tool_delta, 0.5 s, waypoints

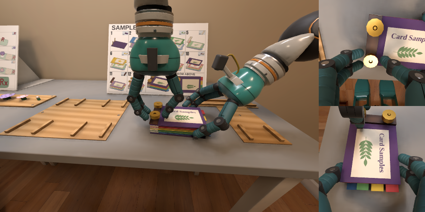R 88 162 225, -67 73 7, 3 -7 100, 87, tips 0 -53 146, 12 51 147, -12 50 147. L -9 136 210, 0 100 0, 100 0 -6, 27, tips 0 22 146, 12 -21 147, -12 -22 147. Base. Head -3 30. Camera 188, 0 50 87, 100 0 0

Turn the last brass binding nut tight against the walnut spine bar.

R500500501500500500485t500505500i500494500m500496500 L500500500500500509475t500493500i500508500m500506499 B500500500
